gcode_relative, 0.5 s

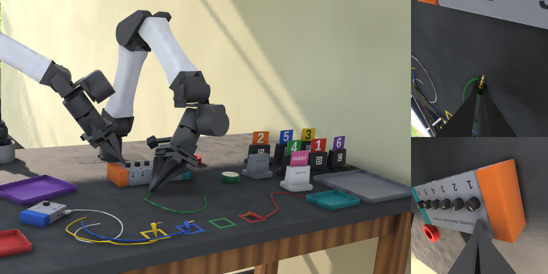R 247 265 51, 6 61 -79, -2 -79 -61, 0. L 389 293 24, 27 -53 -80, 11 85 -52, 7. Camera 1516 -207 434, -85 47 -22, 47 88 8

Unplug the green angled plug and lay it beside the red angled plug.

T2 G91 G1 X6.1 Y4.1 Z40.0 A-2.0 B-1.9 C8.3 S1.6
